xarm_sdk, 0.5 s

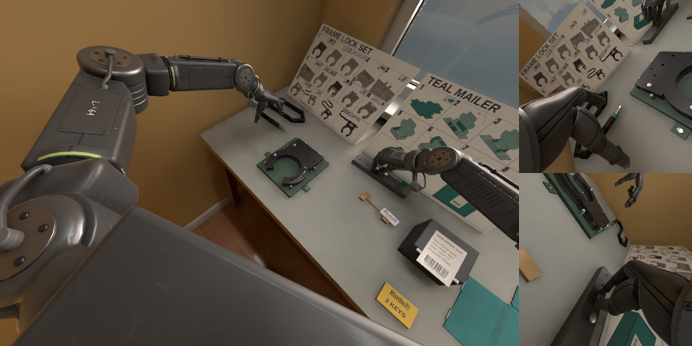R 623 -200 818, 23 -4 -97, 39 92 6, 1, tips 13 29 105, 13 49 106, 6 36 59, -8 34 52, -18 33 47. L 633 220 892, 0 0 -100, -76 64 0, 81, tips 13 11 103, 20 -89 104, 6 -90 105, -9 -33 55, -18 -33 50. Base. Camera 118 28 1367, 49 22 -84, 40 -91 0
right.set_servo_cartesian([623.2, -200.2, 818.5, 176.5, 13.2, 155.9])
right.set_gripper_position(7)
right.move_thumb(12.7, 29.3, 104.7)
right.move_index(13.4, 48.7, 106.4)
right.move_middle(5.7, 36.4, 58.5)
right.move_ring(-8.5, 34.3, 51.9)
right.move_little(-18.2, 33.1, 47.0)
left.set_servo_cartesian([633.5, 219.6, 892.3, 179.9, 0.0, -130.1])
left.set_gripper_position(850)
left.move_thumb(13.1, 10.9, 102.9)
left.move_index(19.9, -89.3, 104.1)
left.move_middle(5.7, -90.0, 105.5)
left.move_ring(-8.7, -33.4, 55.4)
left.move_little(-18.0, -32.6, 49.7)
base.move(0.0, 0.0, 0.0)

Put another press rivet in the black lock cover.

right.set_servo_cartesian([623.0, -194.5, 839.4, 176.5, 13.2, 155.9])
right.set_gripper_position(0)
right.move_thumb(13.7, 36.2, 102.9)
right.move_index(14.4, 41.5, 104.4)
right.move_middle(5.7, 36.3, 58.5)
right.move_ring(-8.5, 34.8, 51.2)
right.move_little(-18.0, 33.0, 47.4)
left.set_servo_cartesian([633.6, 219.5, 892.3, 179.9, -0.1, -130.0])
left.move_thumb(12.2, 11.1, 102.8)
left.move_index(19.9, -89.5, 104.1)
left.move_middle(5.6, -89.8, 104.7)
left.move_ring(-8.8, -33.3, 55.3)
left.move_little(-17.7, -32.7, 49.7)
base.move(0.1, 0.1, 0.0)
